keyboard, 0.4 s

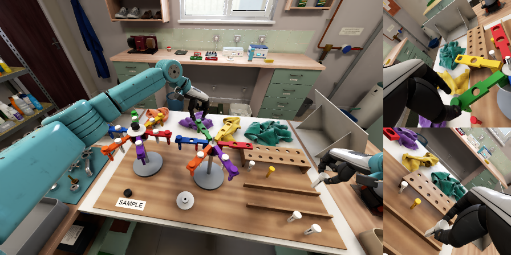R 411 396 231, -1 100 0, 13 0 99, 8, tips 15 31 125, 15 64 126, 7 44 66. L 30 350 478, 1 100 -3, -90 -1 -43, 16, tips 15 -25 125, 15 -68 125, 7 -44 66. Base. Head 8 41. Camera 630, 0 65 76, 100 0 0

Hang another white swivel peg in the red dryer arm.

R> a57 r57 w43 e7 x8 L> a19 r14 s81 e5 z7 thumb 0 -2 0 index 0 1 1 middle -1 0 6
